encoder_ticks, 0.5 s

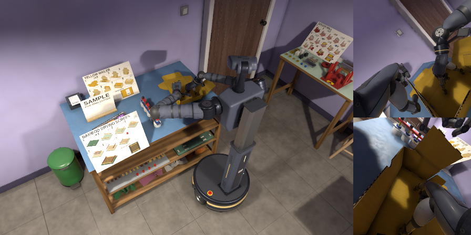R joints 54 16 -61 66 75 -59 -40, 592 -2 833, 1 1 -100, 27 96 1, 73, tips 15 -15 121, 15 104 124, 6 44 74, -10 40 66, -21 39 60. L joints 79 58 -104 116 -8 -28 88, 570 131 983, 50 -26 -82, -67 49 -56, 32, tips 16 -15 109, 16 -80 109, 6 -43 74, -10 -40 66, -22 -39 59. Torso joints 722. Base. Camera -803 984 2397, 58 -35 -74, -52 -85 0
2658,2229,1356,2796,2897,1376,1590,73,15,-15,121,15,104,124,6,44,74,-10,40,66,-21,39,60,2951,2710,870,3373,1956,1731,3044,32,16,-15,109,16,-80,109,6,-43,74,-10,-40,66,-22,-39,59,722,0,0,2048

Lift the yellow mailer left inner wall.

2648,2221,1353,2767,2908,1380,1555,58,11,-7,123,19,92,127,6,43,74,-10,40,66,-21,39,60,2952,2705,870,3365,1959,1736,3045,32,16,-15,108,16,-80,109,6,-43,74,-10,-40,66,-21,-39,59,721,0,0,2048
